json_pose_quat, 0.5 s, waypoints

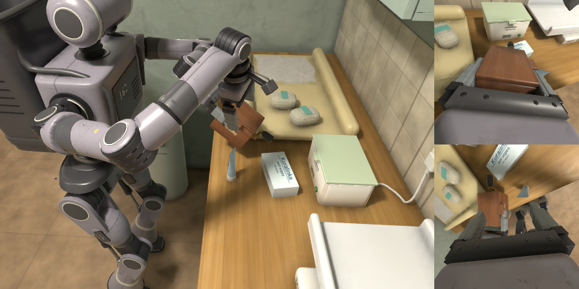R 502 -150 250, 12 29 -95, -35 -89 -31, 94. L 490 -36 160, 79 -30 -54, -36 -93 -1, 93. Camera 507 -830 708, -8 76 -65, 99 10 0
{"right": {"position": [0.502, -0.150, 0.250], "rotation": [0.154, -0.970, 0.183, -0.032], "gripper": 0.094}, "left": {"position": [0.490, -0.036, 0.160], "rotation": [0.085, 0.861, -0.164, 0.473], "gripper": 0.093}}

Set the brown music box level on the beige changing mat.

{"right": {"rotation": [0.153, -0.971, 0.183, -0.032]}, "left": {"position": [0.515, 0.013, 0.197], "rotation": [0.075, 0.864, -0.140, 0.478], "gripper": 0.054}}
